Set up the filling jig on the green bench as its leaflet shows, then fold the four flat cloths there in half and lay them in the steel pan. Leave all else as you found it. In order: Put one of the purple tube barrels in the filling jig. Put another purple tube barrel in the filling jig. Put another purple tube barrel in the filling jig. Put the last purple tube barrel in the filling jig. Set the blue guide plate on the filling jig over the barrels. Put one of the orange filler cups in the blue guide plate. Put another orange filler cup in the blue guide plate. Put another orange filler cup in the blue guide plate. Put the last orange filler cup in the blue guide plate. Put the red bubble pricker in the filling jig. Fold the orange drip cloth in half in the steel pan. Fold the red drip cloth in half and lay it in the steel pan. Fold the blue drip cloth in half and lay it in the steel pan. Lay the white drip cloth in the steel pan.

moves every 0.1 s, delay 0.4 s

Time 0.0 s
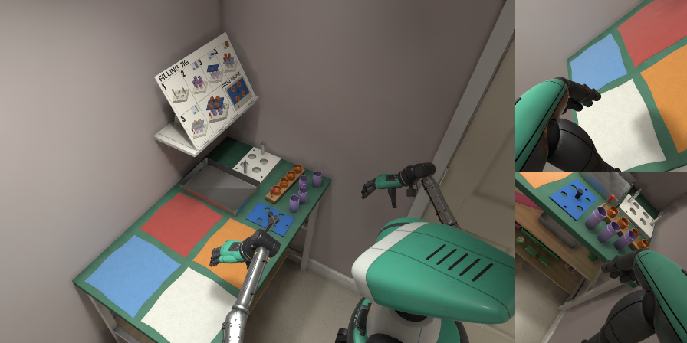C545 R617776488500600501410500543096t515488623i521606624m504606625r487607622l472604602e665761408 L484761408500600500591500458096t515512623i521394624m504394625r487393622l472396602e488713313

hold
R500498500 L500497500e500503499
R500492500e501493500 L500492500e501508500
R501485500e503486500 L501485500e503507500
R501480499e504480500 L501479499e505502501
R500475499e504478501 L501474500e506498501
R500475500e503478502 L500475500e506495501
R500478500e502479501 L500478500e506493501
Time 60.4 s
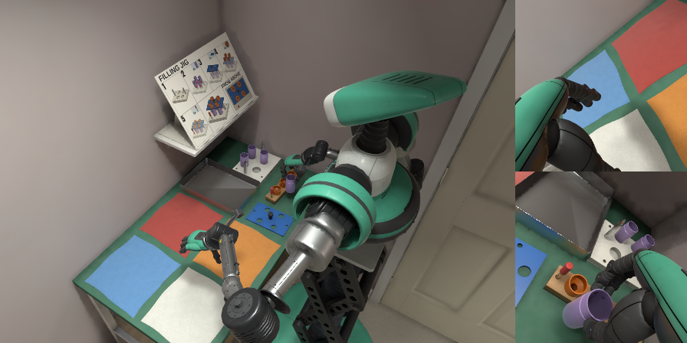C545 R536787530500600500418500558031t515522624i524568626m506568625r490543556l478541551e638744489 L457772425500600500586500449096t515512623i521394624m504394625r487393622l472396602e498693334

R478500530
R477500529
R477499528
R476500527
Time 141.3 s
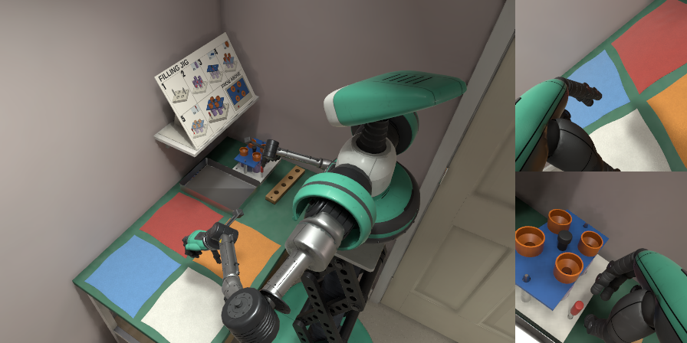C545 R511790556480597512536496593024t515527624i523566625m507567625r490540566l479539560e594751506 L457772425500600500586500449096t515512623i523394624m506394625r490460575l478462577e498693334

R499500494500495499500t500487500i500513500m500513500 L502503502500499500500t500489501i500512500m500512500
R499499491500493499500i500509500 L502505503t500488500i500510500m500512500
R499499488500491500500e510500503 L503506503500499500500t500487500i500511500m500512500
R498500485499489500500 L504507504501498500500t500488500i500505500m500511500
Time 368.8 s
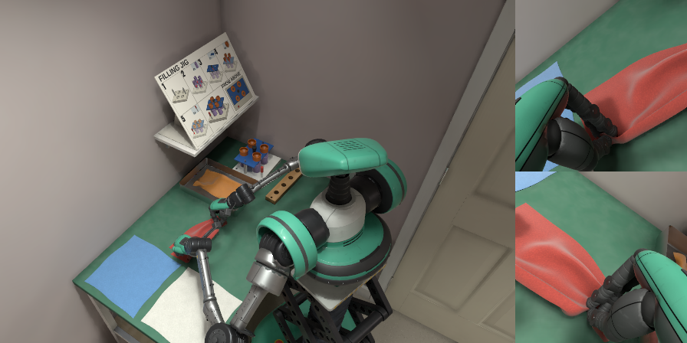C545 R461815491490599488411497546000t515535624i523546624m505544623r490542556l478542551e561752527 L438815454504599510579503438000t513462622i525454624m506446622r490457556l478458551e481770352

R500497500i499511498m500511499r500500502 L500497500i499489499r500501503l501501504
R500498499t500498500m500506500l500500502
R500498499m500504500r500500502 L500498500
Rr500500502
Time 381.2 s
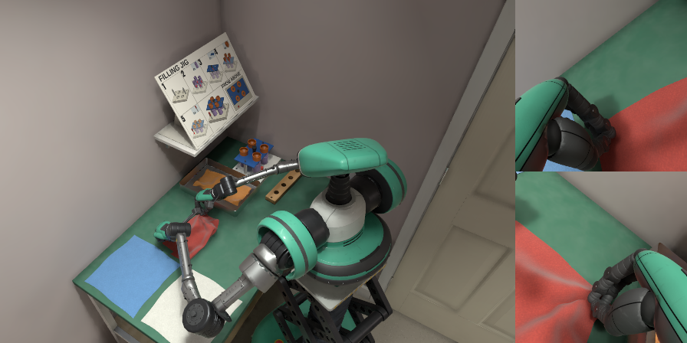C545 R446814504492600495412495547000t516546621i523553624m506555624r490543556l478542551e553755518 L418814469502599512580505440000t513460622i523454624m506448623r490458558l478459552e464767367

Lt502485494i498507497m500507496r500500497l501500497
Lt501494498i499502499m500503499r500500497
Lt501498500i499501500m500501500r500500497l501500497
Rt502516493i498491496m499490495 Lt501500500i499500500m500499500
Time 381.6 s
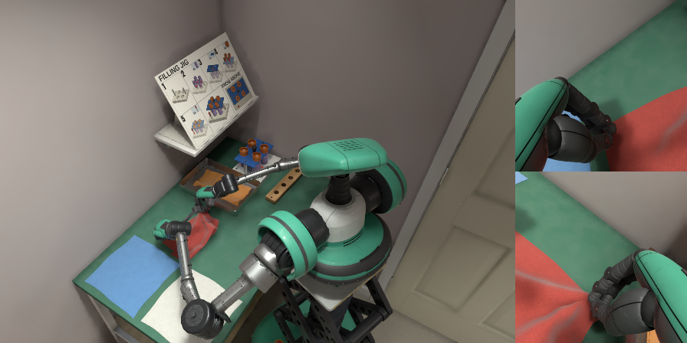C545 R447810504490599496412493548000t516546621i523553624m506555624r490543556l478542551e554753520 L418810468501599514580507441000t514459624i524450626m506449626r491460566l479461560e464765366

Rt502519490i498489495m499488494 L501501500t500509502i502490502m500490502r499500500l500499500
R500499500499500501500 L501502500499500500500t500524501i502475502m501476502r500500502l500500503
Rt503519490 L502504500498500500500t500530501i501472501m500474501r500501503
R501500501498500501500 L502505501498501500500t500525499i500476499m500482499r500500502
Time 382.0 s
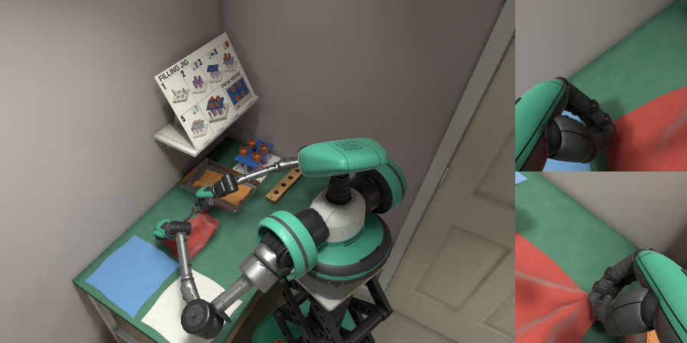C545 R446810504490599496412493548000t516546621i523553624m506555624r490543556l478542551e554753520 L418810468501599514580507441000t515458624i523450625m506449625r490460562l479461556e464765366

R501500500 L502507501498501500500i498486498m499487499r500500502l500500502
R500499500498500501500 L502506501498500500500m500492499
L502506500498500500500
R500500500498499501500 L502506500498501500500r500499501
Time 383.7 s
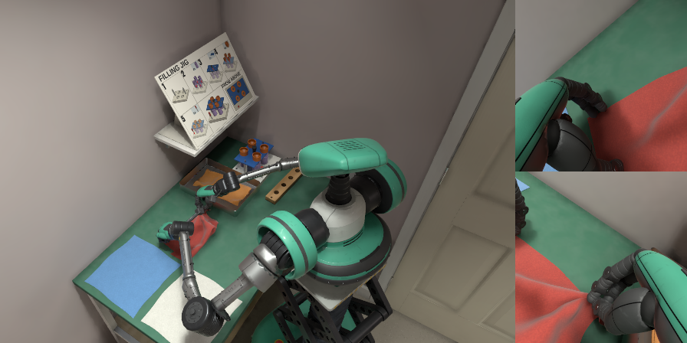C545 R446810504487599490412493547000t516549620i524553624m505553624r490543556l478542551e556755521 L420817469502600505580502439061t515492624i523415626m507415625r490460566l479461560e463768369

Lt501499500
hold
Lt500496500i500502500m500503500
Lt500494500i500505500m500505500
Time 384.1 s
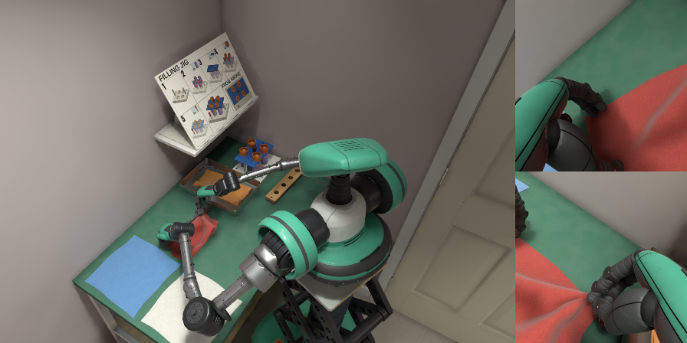C545 R447810504487599490412493547000t516549620i524553624m505553624r490543556l478542551e556755521 L420819469502600505580502439062t515492624i523415626m507415625r490460566l479461560e464769370

hold
Li500505500m500505500
Li500505500m500505500
Lt500494501i500505500m500505500
Lt500499501i500505500m500505500
Li500505500m500505500
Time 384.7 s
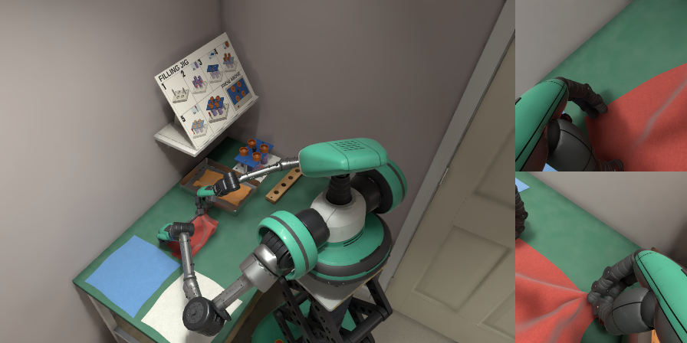C545 R447810504487599490412493547000t516549620i524553624m505553624r490543556l478542551e556755521 L420819469502600505580502439058t515492624i523419626m507418625r490460566l479461560e464769370

Li500505500m500505500
Lt501500500i500505500m500505500
Li500505500m500505500
Li500506500m500506500
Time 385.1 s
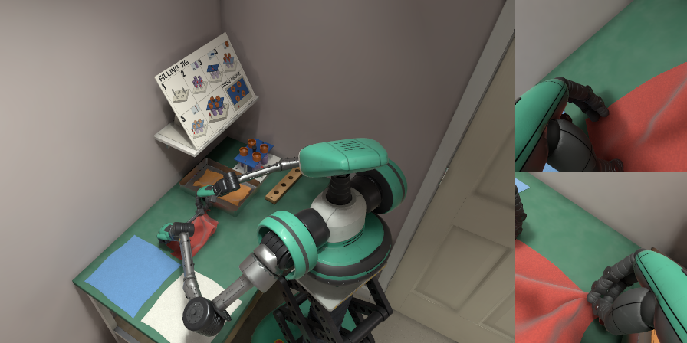C545 R447810504487599490412493547000t516549620i524553624m505553624r490543556l478542551e556755521 L420818469502600505580502439053t515491625i523425626m507422625r490460566l479461560e464769370

Li500506500m500506500
Li500506500m499506500
Lt500499500i500506500m499506500
Li500506500m500507499
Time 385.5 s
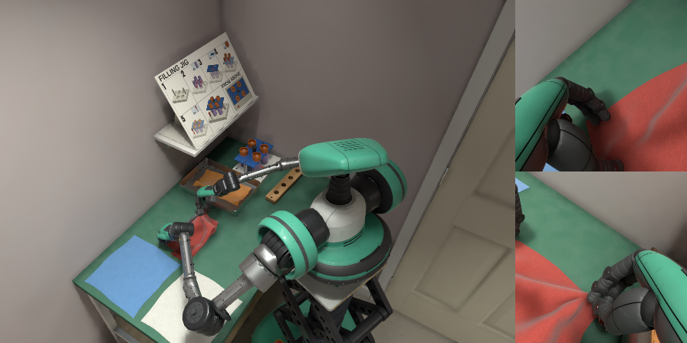C545 R447810504487599490412493547000t516549620i524553624m505553624r490543556l478542551e556755521 L420818469502600505580502439048t515492625i523431626m507427626r490460566l479461560e464769370

Li500506500m500502499
Li500506500m500501499
Li500506500
Li500506500
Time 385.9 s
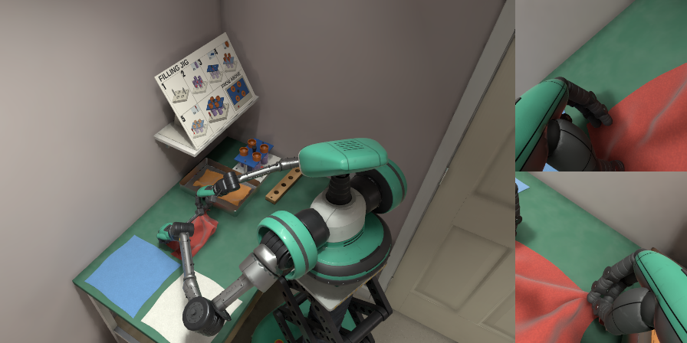C545 R447810504487599490412493547000t516549620i524553624m505553624r490543556l478542551e556755521 L419818469502600506579502439043t515493625i523438626m506431626r490460566l479461560e464769370

Li500507499
Lt500495500i500503499m500501500
Lt501483499i498506497m500506498r500500499l500500498
Lt502471496i497509496m499512496r500500497
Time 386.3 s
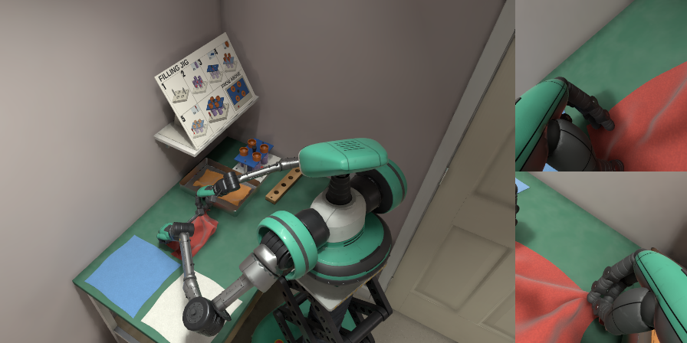C545 R447810504487599490412493547000t516549620i524553624m505553624r490543556l478542551e556755521 L420818469502600505580502439038t515492624i523446626m506433625r490460566l479461560e464769370

Lt503463492i497511494m499516494l501500497
Lt503468492i498508496m499513496r500500497l501499497
R499500501 Lt502475493i498506497m500510498r500500497
Lt502474492r500500497l500500498
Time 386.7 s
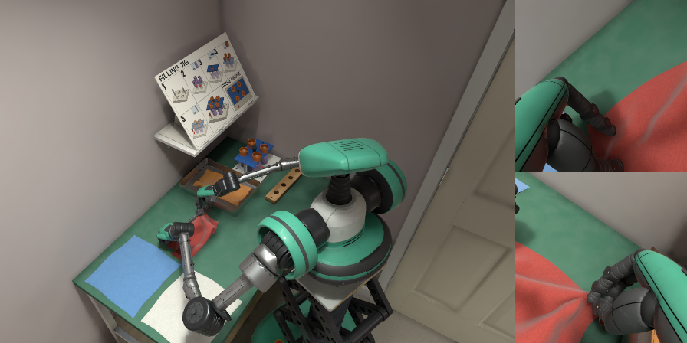C545 R447810504487599490412493547000t516549620i524553624m505553624r490543556l478542551e556755521 L420819469502600505580501439032t515491624i522454624m507433625r490459566l479461560e464769370

Lt502474491m500505499r500500497l500500498
Lt502472490i497507496m500505499r500500497l500500498
Ll500499498
Lt503473491m499504500r500499497l500499498
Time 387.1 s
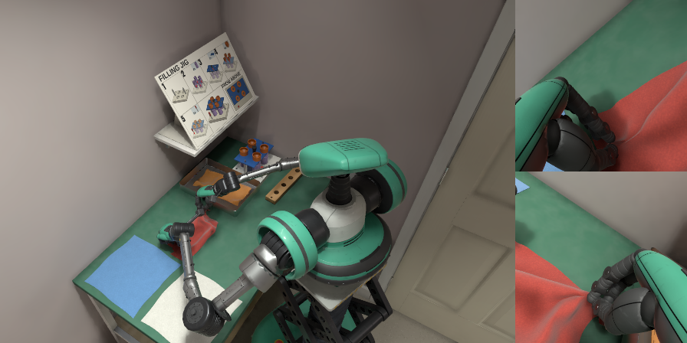C545 R447810504487599490412493547000t516549620i524553624m505553624r490543556l478542551e556755521 L420819469502600505580502439004t516474623i521460622m505451620r490460562l479460556e464769370

L501503499l500499498
Lt504475491m499504499
Lt503475490r499499499l500499499
hold
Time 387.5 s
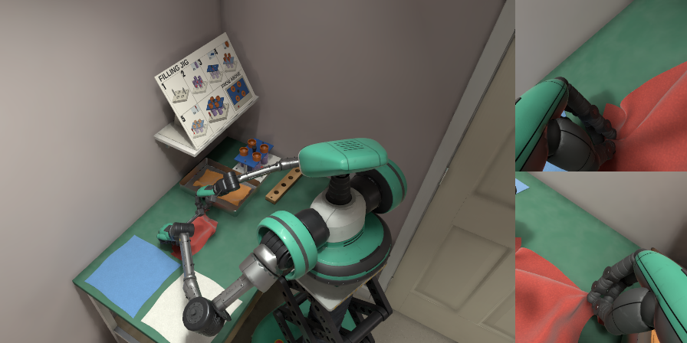C545 R446810504487599490412493547000t516549620i524553624m505553624r490543556l478542551e556755521 L419819469502600506580502439000t514469623i523457623m506456619r490460559l479460553e464769370

Lr499498499
hold
hold
hold
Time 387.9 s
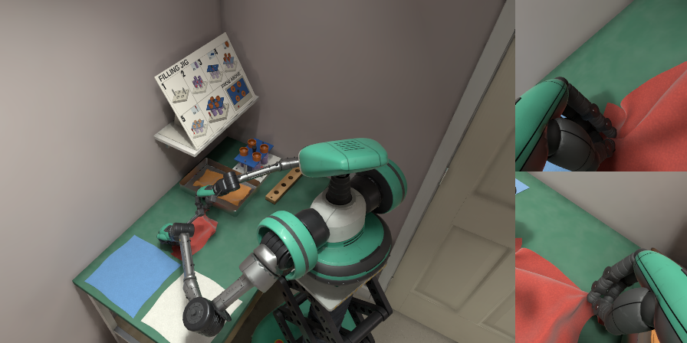C545 R446810504487599490412493547000t516549620i524553624m505553624r490543556l478542551e556755521 L420819469502600506580502439000t515468623i523456623m504458620r490458556l478458551e464769369

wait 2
R500499500 L501500499
R501497499 L500495499501500500500
R502494499 L500487498502500501500
R502491499501500500500 L500480497503500501500
R503489497 L501478496503500500500
R504488497502500500500 L501478496503500500500
R505486497502500500500 L501479496
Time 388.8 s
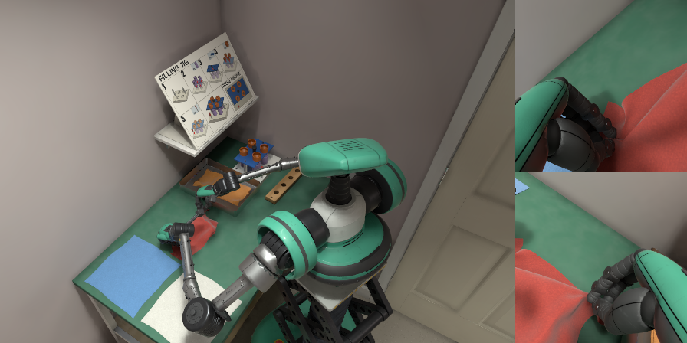C545 R447809504487599490412493547000t516549620i524553624m505553624r490543556l478542551e556755521 L420818469502600506580502439000t514467623i523456624m504457620r490457556l478458551e464769369

R505485496502500500500 L501479495502499501500
R506484496502500500500 L502479495503499501500
R507484496502500500500 L502480494503499501500
R505487497e502491504 L502484495
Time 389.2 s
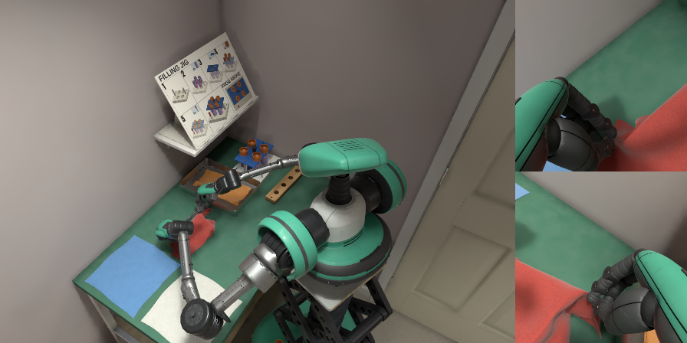C545 R448805503487599492412492547000t516549620i524553624m505553624r490543556l478542551e557753523 L420809467501599511580506440000t514467623i523456624m504457620r490457556l478458551e463764365

R503491498501500500500 L502489497501500500500
hold
hold
hold
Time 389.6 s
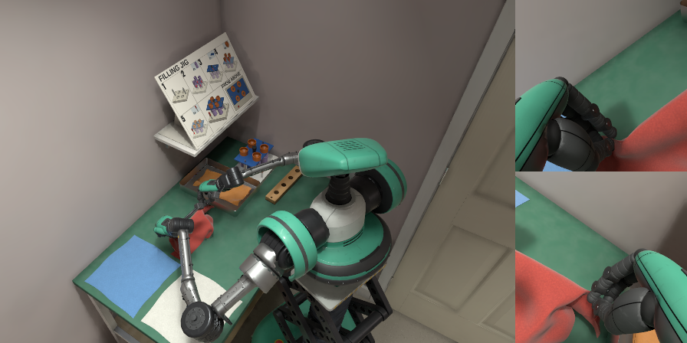C545 R450798502486599495412490547000t516549620i524553624m505553624r490543556l478542551e558750525 L420800465499599515580510441000t514467623i523456624m504457620r490457556l478458551e465761362

L500499500
hold
hold
hold
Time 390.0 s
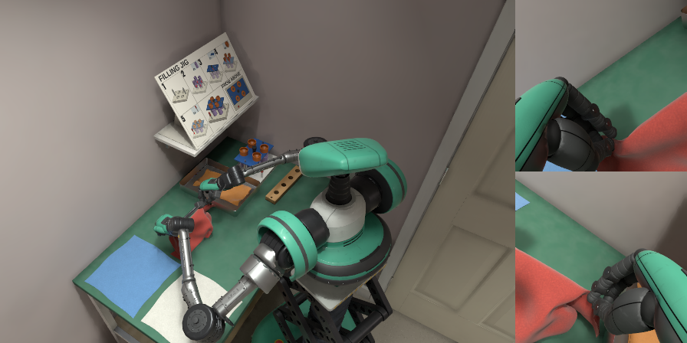C545 R451796501486599496412490547000t516549620i524553624m505553624r490543556l478542551e558748525 L421797465499599516580510441000t514467623i523456624m504457620r490457556l478458551e465761361

R500496500 L501497499
R501492499 L502493499
R502487499 L503487498
R502483499 L504482497
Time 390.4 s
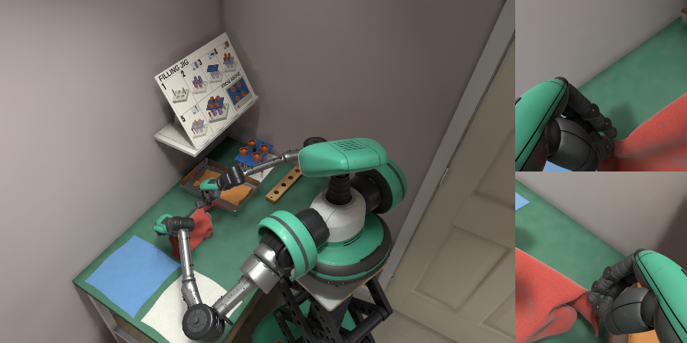C545 R451796501486599496412490547000t516549620i524553624m505553624r490543556l478542551e558748525 L421797465499599516580510441000t514467623i523456624m504457620r490457556l478458551e465761361

R502478498 L505479496
R503476498 L505476496
R503475498 L505475495e499495498
R503475498 L505475495e498495499
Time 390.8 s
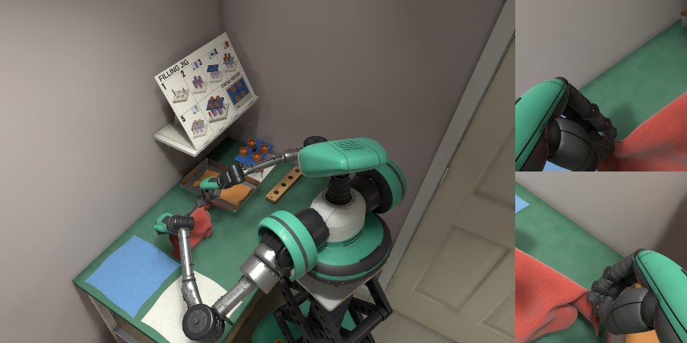C545 R451793501486599496412490547000t516549620i524553624m505553624r490543556l478542551e558747526 L422794464499599516580510441000t514467623i523456624m504457620r490457556l478458551e466761360

R503475497 L506476495e498496500
R503475497 L506475496
R504475496 L505475495
R505475496e501485502 L506476494
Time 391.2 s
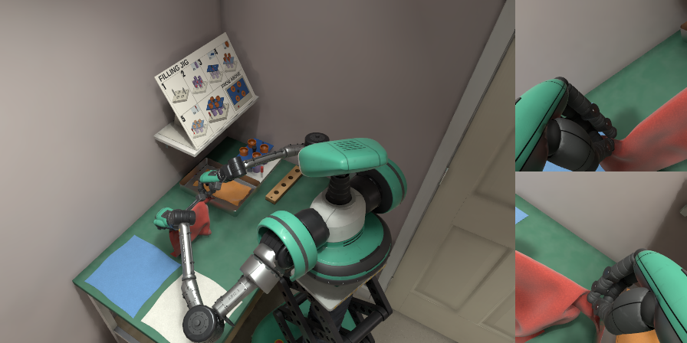C545 R452783500486599496412490547000t516549620i524553624m505553624r490543556l478542551e559743527 L424784462499599516580510441000t514467623i523456624m504457620r490457556l478458551e466760360

R505475496 L506477494
R505475496 L506477494
R505477496 L505479494
R504481496 L504482495
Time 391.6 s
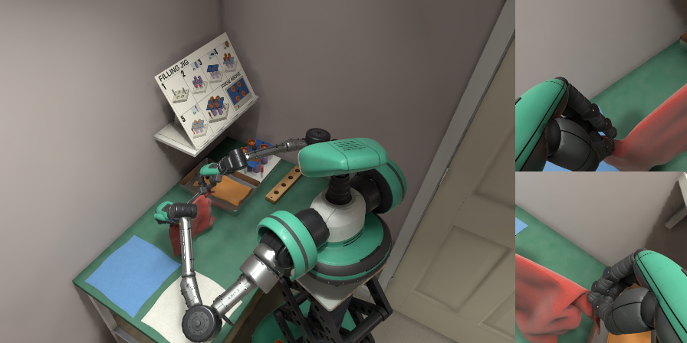C545 R454772499486599496412490547000t516549620i524553624m505553624r490543556l478542551e558738527 L426774460499599516580510441000t514467623i523456624m504457620r490457556l478458551e465759360

R503486497 L503487497
R502491499 L502491498
R501495500 L501495499
R500498500
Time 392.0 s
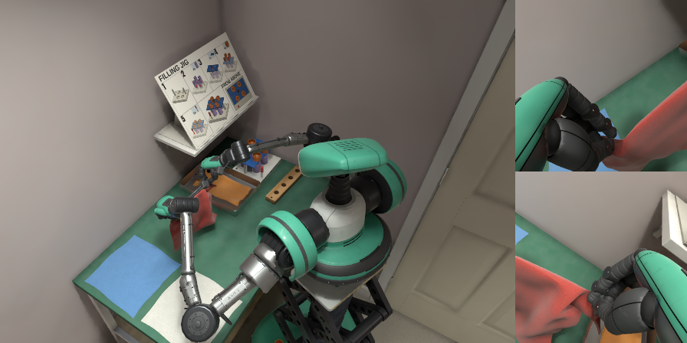C545 R456762497486599495412490547000t516549620i524553624m505553624r490543556l478542551e559733528 L429764458499599516580510441000t514467623i523456624m504457620r490457556l478458551e464757361

hold
hold
hold
hold
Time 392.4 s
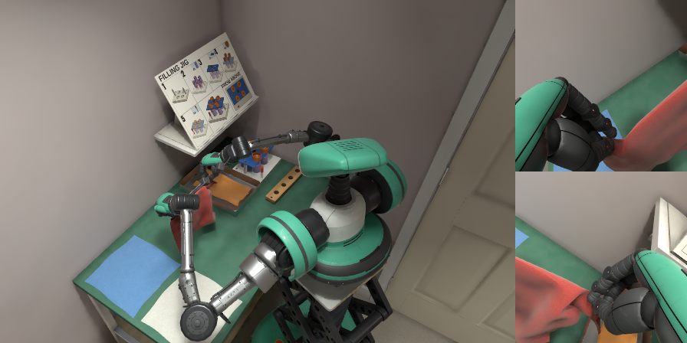C545 R457757496486599495413490547000t516549620i524553624m505553624r490543556l478542551e558731528 L430760457499599516580510441000t514467623i523456624m504457620r490457556l478458551e463756361

hold
hold
hold
hold
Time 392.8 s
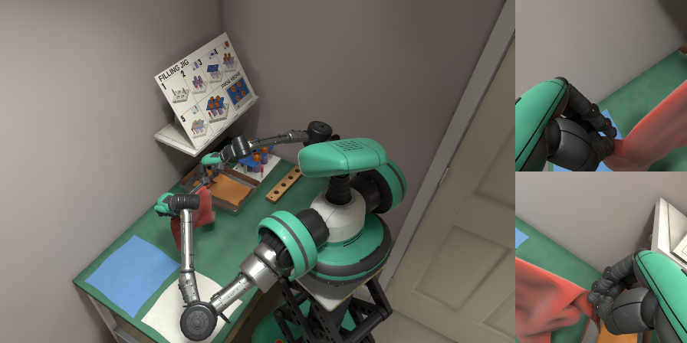C545 R457757496486599495412490547000t516549620i524553624m505553624r490543556l478542551e558731527 L430760457499599516580510441000t514467623i523456624m504457620r490457556l478458551e463756361

hold
hold
hold
hold
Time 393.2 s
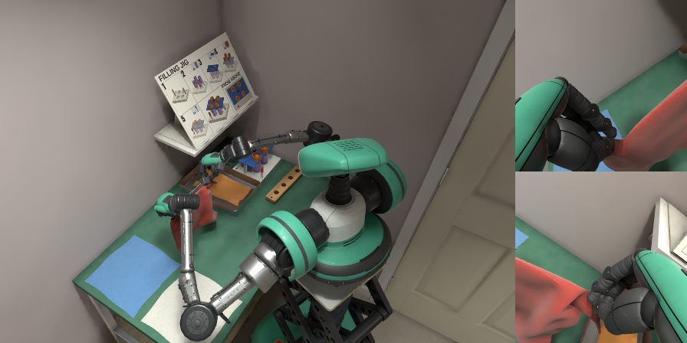C545 R457757496486599495412490547000t516549620i524553624m505553624r490543556l478542551e558731527 L430760457499599516580510441000t514467623i523456624m504457620r490457556l478458551e463756361

hold
hold
hold
hold
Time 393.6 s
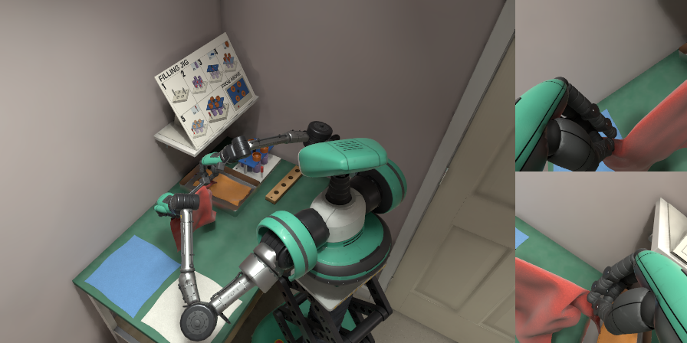C545 R457757496486599495412490547000t516549620i524553624m505553624r490543556l478542551e558731527 L430760457499599516580510441000t514467623i523456624m504457620r490457556l478458551e463756361

hold
hold
hold
R502501500500500499500 L502501499
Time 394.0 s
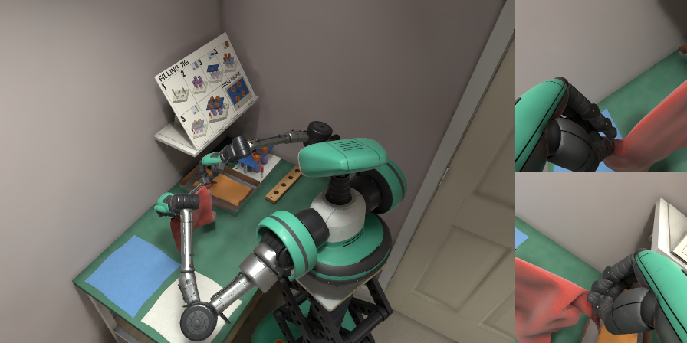C545 R457757496486599495412490547000t516549620i524553624m505553624r490543556l478542551e558731527 L430760457499599516580510441000t514467623i523456624m504457620r490457556l478458551e463756361

R503503499499500498500 L503502498499500499500
R504504498499500497500 L505503497498500497500
R506506498498500496500 L507504497497500496500
R508508498498500495500 L509506497496500496500
R509510497497500493500 L511507496495500495500
R510512496496500492500 L514508495494501494500
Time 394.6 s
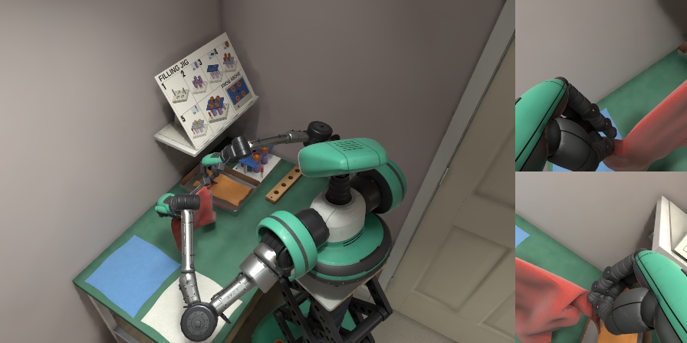C545 R457758496488599495412491547000t516549620i524553624m505553624r490543556l478542551e558731527 L431760457500599515580509441000t514467623i523456624m504457620r490457556l478458551e463757361

R511514496496500492500i496489495 L514510494494501493500
R510516498497500493500 L512513495495500494500
R507519499498500495500 L510516498496500496500
R503522502500500499500i498488495e504507503 L504519501499500500500
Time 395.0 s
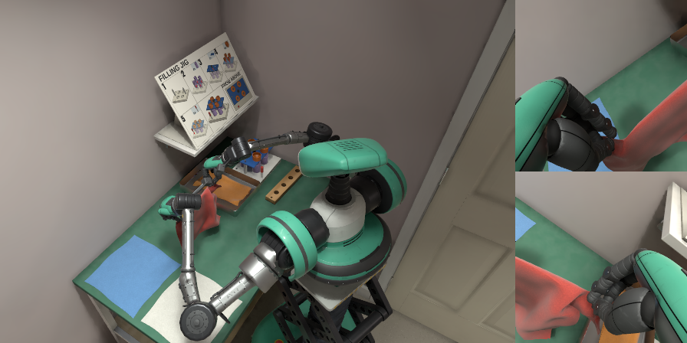C545 R461761495495600492412500547000t516549620i524553624m505553624r490543556l478542551e558732527 L435763455507599510581501441000t514467623i523456624m504457620r490457556l478458551e463756361

R498523505502500503500 L499520503502500503500e508509495
R494522507503500505500 L494519506503500504500e508509495
R490520508504500506500 L489518508504501506500e508509496
R486517510504500508500 L485516510506501507500
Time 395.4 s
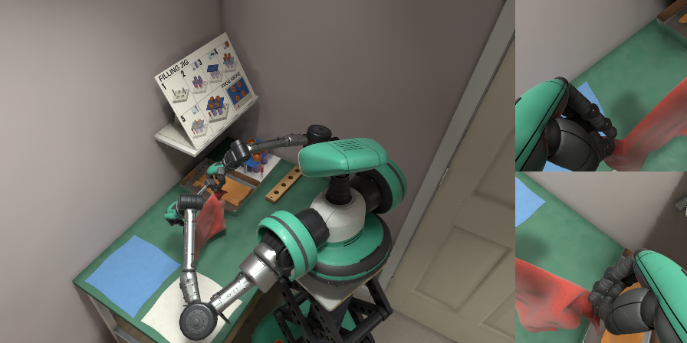C545 R465769493505599487413511547000t516549620i523554625m505553624r490543556l478542551e558736528 L440769453515599502580489441000t514467623i523456624m504457620r490457556l478458551e463756361

R484517510504499508500 L484516510506500507500
R483516511505499509500 L483515511506500508500
R483515511505500509500 L482515511506500508500
R483515511505500509500 L482515511507501508500
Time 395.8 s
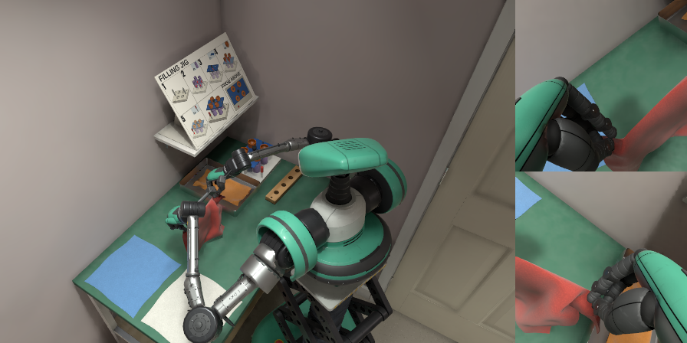C545 R462778496499600491412503547000t516549620i524553625m505553624r490543556l478542551e560739529 L438777456509599506580496440000t514467623i523456624m504457620r490457556l478458551e466759359

R483515511504500509500 L483515511507501508500
R482514512504500509500 L482516510506500508500
R482514512505499509500 L482515511506500508500
R483514511505499508500 L482515512507501508500e502507502
